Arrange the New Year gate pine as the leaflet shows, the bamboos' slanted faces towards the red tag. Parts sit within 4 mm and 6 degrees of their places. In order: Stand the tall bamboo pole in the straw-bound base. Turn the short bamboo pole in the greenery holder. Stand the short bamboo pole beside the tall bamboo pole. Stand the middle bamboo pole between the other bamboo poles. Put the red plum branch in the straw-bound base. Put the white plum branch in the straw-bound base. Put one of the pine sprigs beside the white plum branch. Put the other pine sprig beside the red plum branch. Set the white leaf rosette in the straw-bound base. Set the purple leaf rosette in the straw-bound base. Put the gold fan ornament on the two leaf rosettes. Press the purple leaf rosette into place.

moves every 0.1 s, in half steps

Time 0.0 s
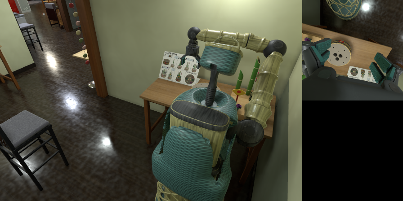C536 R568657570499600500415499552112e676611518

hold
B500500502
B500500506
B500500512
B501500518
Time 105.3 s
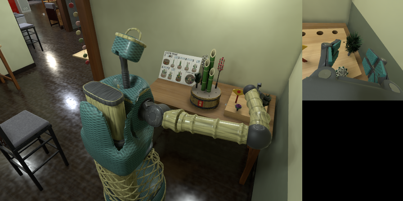C536 R702714542571557542550501413074e618669405

R524522517
R531524522
R531524522
R529524518
R526522517
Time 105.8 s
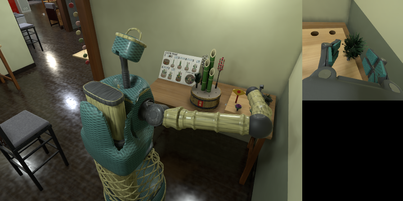C536 R710721547571557541550501413074e622661415

R526520517
R522516513
R513510508
R502504504
hold
hold
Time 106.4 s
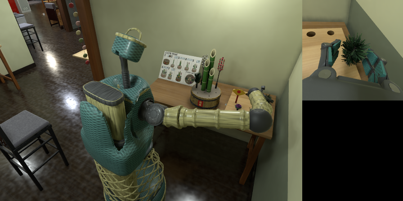C536 R715725550571557542550501413074e624658421

R500498500500500500474
hold
hold
hold
hold
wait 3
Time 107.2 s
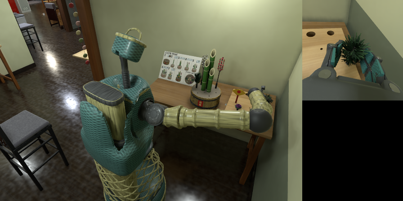C536 R715725549571557542550501413059e624658421

R498484500
R498468500
R498446500
R496434502
R494436503500498500500
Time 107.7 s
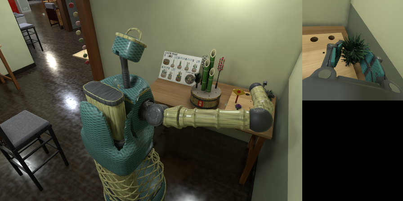C536 R715713549571557542550501414059e622656420

R489448506500494498500
R473462512500486500500
R454468518500474500500
R429464529500458500500
R412456536500446500500
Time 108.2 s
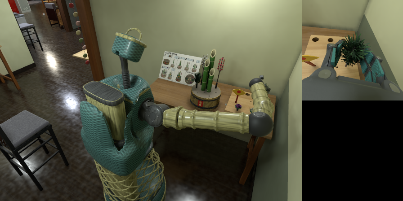C536 R705704554561557555566501425059e620656413

R402454541500442500500
R403460543500442502500e497532478
R401466547500442502500e505538491
R397470550502438502500
R390472556502436502500
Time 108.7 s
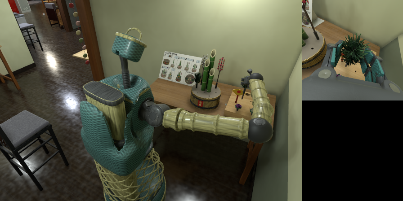C536 R678693566524557579596501471059e619662409

R387474561500436500500
R385482565500436500500
R388490569500438502500
R396496566500444502500
R409502558500452502500
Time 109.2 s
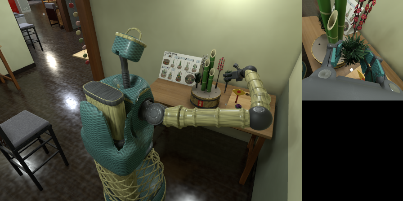C536 R649689583478557579596500527059e624656423

R427506546502460502500
R448508535502470502500
R467510524500482502500
R479512513500490500500
R492512503
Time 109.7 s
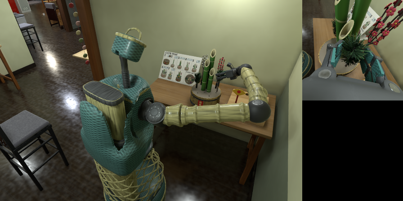C536 R636692592459556572587500549059e628655434

R498506500
hold
hold
hold
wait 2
R497500504
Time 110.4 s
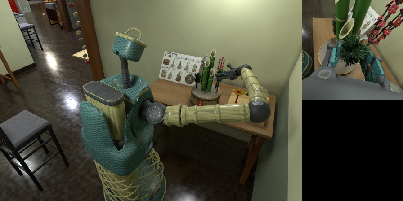C536 R636692592459556572587500549059e628656435

R495502507
R495506507
R496510502
R498510500
R498510500
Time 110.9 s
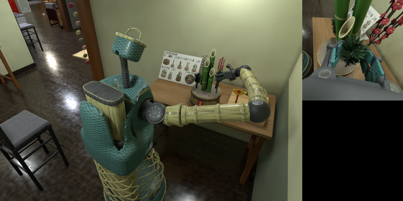C536 R635694593459556572587500549059e628656435

R498510502
R498508502
R498504500
hold
hold
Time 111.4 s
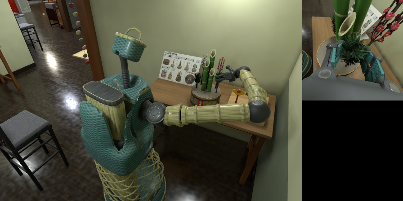C536 R635697593459556572587500549059e628657436

hold
R498508500
R498518500
R500528502
R500536502
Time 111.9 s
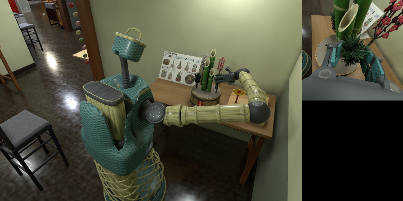C536 R635701593459556572587501549059e629658436

R498540500
R498536500500500500500
R500528500
R500516500500500500510
R498506500498500500509
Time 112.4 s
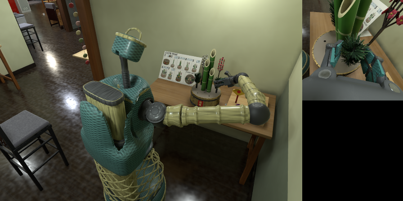C536 R635709593459556572587501550062e629661436

hold
hold
hold
hold
R505492491
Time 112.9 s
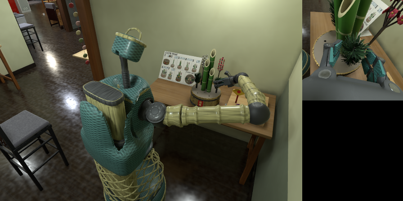C536 R635709593458557571587501550068e629660437

R513484478
R524478455498504496500
R536478433491508495503
R549486413485514492500
R560498402479520491500
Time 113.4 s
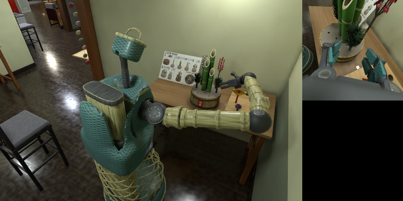C536 R645705575467564570591501542071e626662424

R569510396474524489500
R578518399472528489500
R585524406470530490500
R587530412466532490500
R593540422465536492500
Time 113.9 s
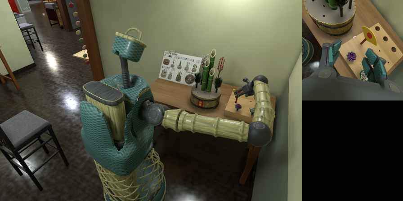C536 R668711549491583556599501515071e620668409

R596546431465538494500e501480510
R588546444467536498500
R577542458472532500500
R561536472478526499500
R542528482484518498500
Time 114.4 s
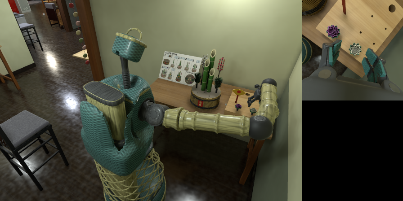C536 R689723536504594535599501485071e622662414

R521524493490510499500
R508518503496504499500
R501510504498502498500
R498502502
hold
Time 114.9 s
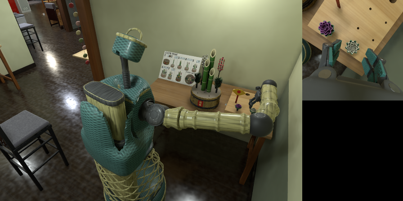C536 R691727536505595532598500482071e623660417

hold
hold
R498510502
R501520506
R501532510
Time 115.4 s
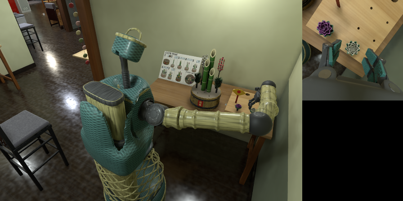C536 R691729537505595531598500482071e623661418

R502538512
R504542512
R504536512
R499526510
R497514506
